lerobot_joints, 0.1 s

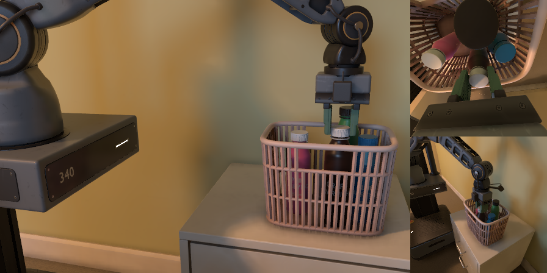R joints -27 56 67 0 58 118, 579 261 208, 0 -1 -100, 100 -2 0, 34. Torso joints 294. Camera 572 -538 408, -31 91 -27, 95 31 -4
{"j1.pos": -26.8, "j2.pos": 55.6, "j3.pos": 66.8, "j4.pos": -0.3, "j5.pos": 57.9, "j6.pos": 118.1, "grip.pos": 37, "t1.pos": 294.4}

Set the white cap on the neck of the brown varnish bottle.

{"j1.pos": -26.3, "j2.pos": 55.0, "j3.pos": 68.1, "j4.pos": -0.4, "j5.pos": 57.1, "j6.pos": 117.6, "grip.pos": 0, "t1.pos": 294.6}
